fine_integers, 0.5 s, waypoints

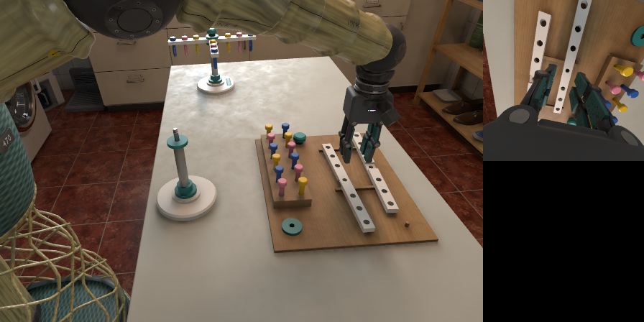R 930 -13 115, -1 0 -100, -100 7 1, 36. Base. Camera 624 -602 573, 6 78 -62, 99 -10 -2
93014,-1311,11534,21309,-22966,-43,3566,0,0,0

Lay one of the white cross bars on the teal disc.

99761,-1346,6563,21236,-23199,40,3565,-3,1,1
